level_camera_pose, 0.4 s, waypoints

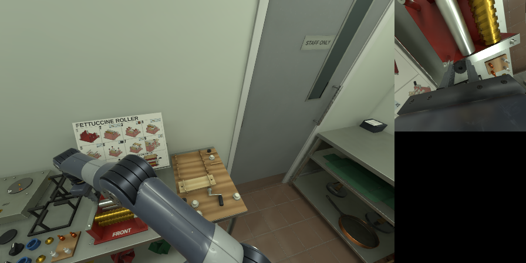R -450 605 346, 0 100 0, 10 0 -100, 29. Base. Camera 748, 0 59 81, 100 0 0
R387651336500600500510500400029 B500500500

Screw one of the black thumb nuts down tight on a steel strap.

R388651337500600500477500403016
